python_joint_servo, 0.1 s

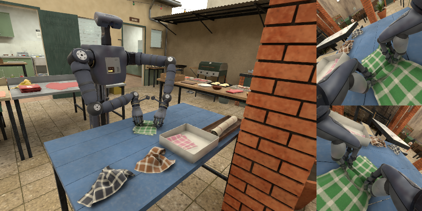R joints 28 5 -82 101 -12 -113 118, 374 35 18, 15 9 -98, 76 -65 5, 0, tips 17 40 125, 22 53 126, 7 53 125, -12 47 119, -28 49 109. L joints 91 29 -143 93 9 10 79, 458 92 17, -13 -10 -99, -35 93 -5, 0, tips 18 -37 124, 22 -52 126, 7 -47 124, -13 -46 121, -27 -49 109. Torso joints 762. Base. Camera 1105 -740 529, -57 75 -32, 79 62 4
right.servo_j([0.486, 0.089, -1.439, 1.765, -0.203, -1.973, 2.063])
right.gripper.move(0.000)
right.move_thumb(0.017, 0.040, 0.125)
right.move_index(0.022, 0.053, 0.126)
right.move_middle(0.007, 0.053, 0.125)
right.move_ring(-0.012, 0.047, 0.119)
right.move_little(-0.028, 0.049, 0.109)
left.servo_j([1.581, 0.510, -2.495, 1.623, 0.162, 0.178, 1.387])
left.gripper.move(0.000)
left.move_thumb(0.018, -0.037, 0.124)
left.move_index(0.022, -0.052, 0.126)
left.move_middle(0.007, -0.047, 0.124)
left.move_ring(-0.013, -0.046, 0.121)
left.move_little(-0.027, -0.049, 0.109)
torso.move(0.762)
base.move(0.000, 0.000, 0.000)

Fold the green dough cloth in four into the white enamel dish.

right.servo_j([0.492, 0.093, -1.437, 1.782, -0.200, -1.981, 2.051])
right.move_thumb(0.021, 0.080, 0.101)
right.move_index(0.019, 0.028, 0.114)
right.move_middle(0.005, 0.041, 0.119)
right.move_little(-0.028, 0.050, 0.109)
left.servo_j([1.602, 0.512, -2.504, 1.641, 0.166, 0.176, 1.394])
left.move_thumb(0.020, -0.076, 0.103)
left.move_index(0.018, -0.026, 0.113)
left.move_middle(0.005, -0.039, 0.120)
